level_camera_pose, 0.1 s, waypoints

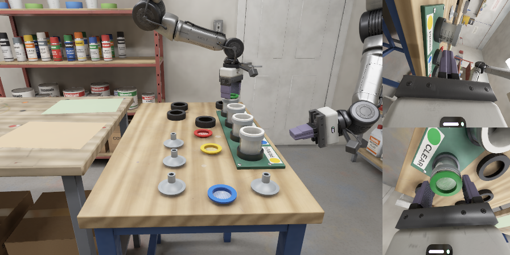R 155 249 979, 0 100 0, -62 0 -78, 63. L 289 278 640, -97 25 -3, -25 -97 -1, 0. Base. Camera 1210, 0 37 93, 100 0 0
R539562495500600500438500422063 L572569410403525497475403499000 B500500500

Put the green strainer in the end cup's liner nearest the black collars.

R539563495500600500437500422082
